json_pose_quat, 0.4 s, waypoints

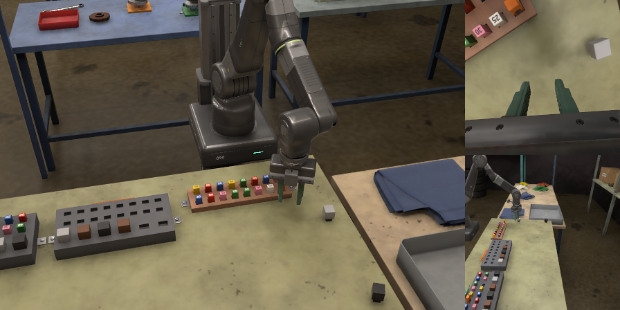R 545 35 90, -1 0 -100, 42 91 -1, 36. Base. Camera 1478 -339 971, -78 18 -60, 23 97 0
{"arm": {"position": [0.545, 0.035, 0.090], "rotation": [0.003, -0.214, -0.977, 0.003], "gripper": 0.036}, "base": [0.000, 0.000, 0.000]}

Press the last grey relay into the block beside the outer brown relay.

{"arm": {"position": [0.554, 0.140, 0.065], "rotation": [0.004, -0.073, -0.997, 0.002]}}
